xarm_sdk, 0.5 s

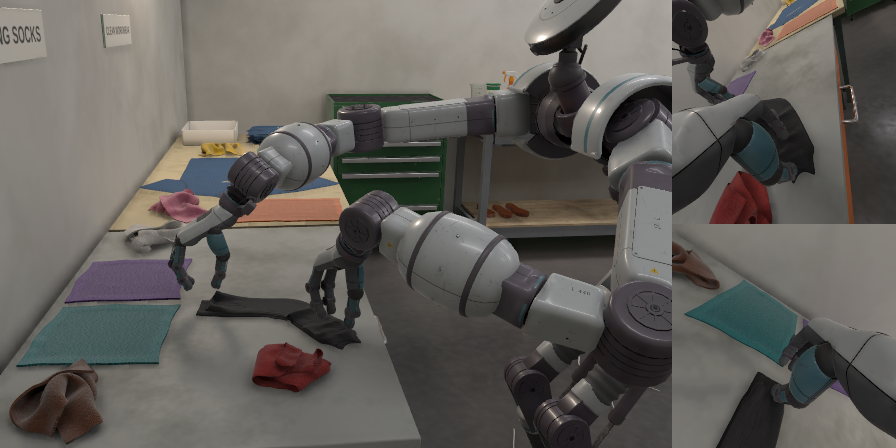R 946 50 868, 0 0 -100, 100 -8 0, 37, tips 22 29 153, 30 86 154, 6 86 155. L 672 216 858, 0 0 -100, -50 86 0, 47, tips 22 -25 153, 30 -92 154, 5 -92 155. Base. Camera 818 1332 1394, -12 -95 -30, -99 12 1
right.set_servo_cartesian([945.6, 49.8, 868.4, 180.0, -0.1, 85.2])
right.set_gripper_position(265)
right.move_thumb(21.9, 28.8, 152.9)
right.move_index(30.1, 86.4, 154.5)
right.move_middle(6.1, 86.3, 154.7)
left.set_servo_cartesian([671.6, 216.5, 857.8, 179.9, -0.1, -149.7])
left.set_gripper_position(334)
left.move_thumb(21.8, -24.7, 153.1)
left.move_index(30.0, -91.8, 154.4)
left.move_middle(5.5, -92.1, 154.8)
base.move(0.0, 0.0, 0.0)

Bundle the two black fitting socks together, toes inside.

right.set_servo_cartesian([946.4, 12.8, 891.7, 180.1, 0.0, 85.1])
right.set_gripper_position(287)
right.move_thumb(21.0, 27.2, 152.9)
right.move_index(30.1, 88.4, 154.5)
right.move_middle(6.1, 88.3, 154.7)
left.set_servo_cartesian([672.0, 216.5, 857.2, 179.8, -0.2, -149.7])
left.set_gripper_position(333)
left.move_thumb(21.9, -24.9, 153.1)
left.move_index(30.0, -92.2, 154.4)
left.move_middle(5.4, -91.9, 154.8)
base.move(0.1, 0.1, 0.0)
